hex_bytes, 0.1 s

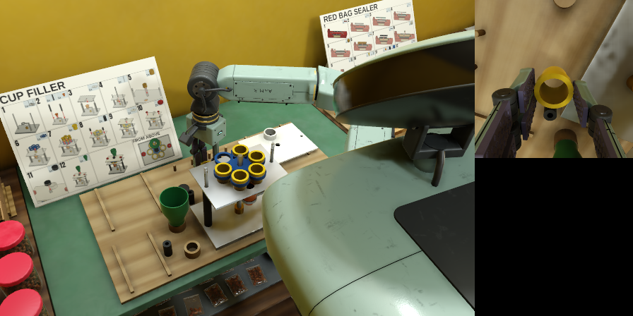R -66 757 815, 0 100 0, 80 0 -60, 37. Base. Camera 864, 1 67 74, 100 -2 0

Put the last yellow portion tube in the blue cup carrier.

8017FE6E88068017E3B68800800800
